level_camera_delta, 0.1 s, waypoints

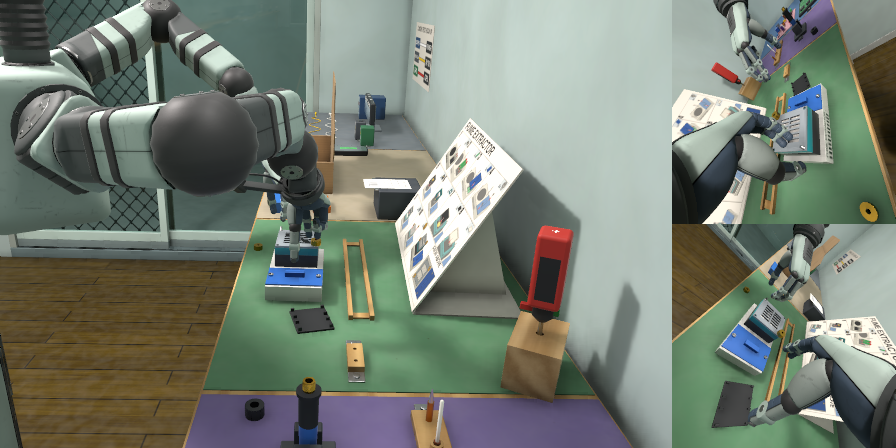R -40 365 843, 0 100 1, 26 -1 97, 81, tips 13 -10 103, 20 90 104, 5 90 105, -8 34 55. L -98 387 1051, 1 100 0, -63 1 78, 31, tips 13 -17 105, 20 -61 105, 6 -62 105, -8 -34 55. Base. Camera 495, 1 36 93, 100 -3 0

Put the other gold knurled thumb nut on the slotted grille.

R500501500499500500500t500500500i500501499m500500500r500500500 L463544546500491500499t500500500i500500500m500500500r500500500 B500500500
